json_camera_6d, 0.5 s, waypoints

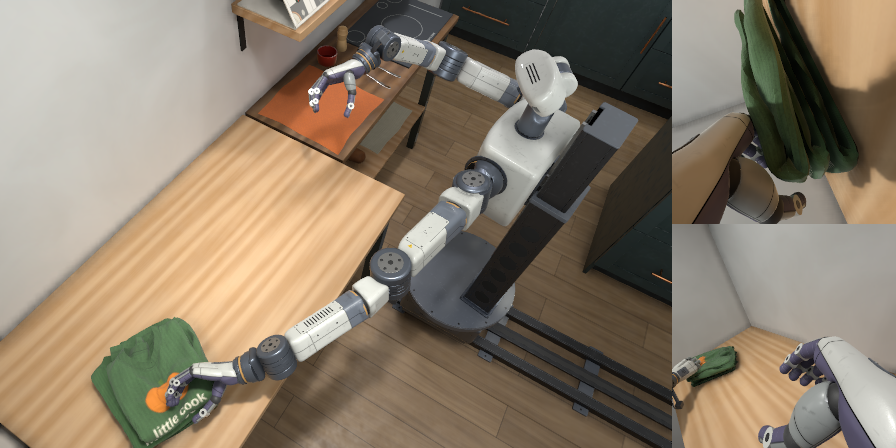R -10 -289 1167, -16 99 1, -98 -16 -13, 62, tips 15 8 124, 21 86 125, 4 85 125, -13 86 122, -28 88 109. L -316 390 981, -55 82 -15, 83 51 -22, 44, tips 15 -17 125, 21 -77 126, 4 -77 125, -12 -76 122, -28 -79 109. Base. Camera 1917, 7 -56 -83
{"right": {"position": [-0.010, -0.289, 1.167], "rotation": [0.122, 0.032, -0.992, -0.979, -0.160, -0.126], "gripper": 0.062, "thumb": [0.015, 0.008, 0.124], "index": [0.021, 0.086, 0.125], "middle": [0.004, 0.085, 0.125], "ring": [-0.013, 0.086, 0.122], "little": [-0.028, 0.088, 0.109]}, "left": {"position": [-0.316, 0.390, 0.981], "rotation": [0.104, 0.244, 0.964, 0.830, 0.512, -0.220], "gripper": 0.044, "thumb": [0.015, -0.017, 0.125], "index": [0.021, -0.077, 0.126], "middle": [0.004, -0.077, 0.125], "ring": [-0.012, -0.076, 0.122], "little": [-0.028, -0.079, 0.109]}, "base": [0.000, 0.000, 0.000]}

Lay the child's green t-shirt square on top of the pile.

{"right": {"position": [-0.010, -0.289, 1.167], "rotation": [0.122, 0.032, -0.992, -0.979, -0.160, -0.126], "gripper": 0.063, "thumb": [0.015, 0.008, 0.124], "index": [0.021, 0.086, 0.125], "middle": [0.004, 0.085, 0.125], "ring": [-0.013, 0.086, 0.122], "little": [-0.027, 0.088, 0.109]}, "left": {"position": [-0.300, 0.347, 0.940], "rotation": [0.181, 0.181, 0.967, 0.813, 0.526, -0.251], "gripper": 0.044, "thumb": [0.015, -0.017, 0.124], "index": [0.021, -0.076, 0.126], "middle": [0.004, -0.077, 0.125], "ring": [-0.012, -0.076, 0.122], "little": [-0.028, -0.079, 0.109]}, "base": [0.000, 0.000, 0.000]}
